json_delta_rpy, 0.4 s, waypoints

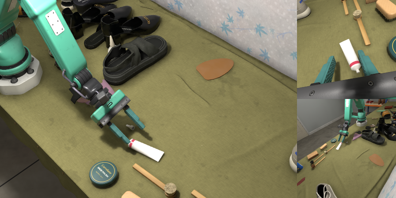R 530 96 57, 80 15 -58, 9 -99 -13, 52. Camera 1246 -366 1065, -56 42 -72, 67 74 -9

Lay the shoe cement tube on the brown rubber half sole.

{"arm": {"position": {"x": 8.3, "y": -3.3, "z": -4.4}, "rotation": {"roll": -0.1, "pitch": 0.2, "yaw": -0.6}}}
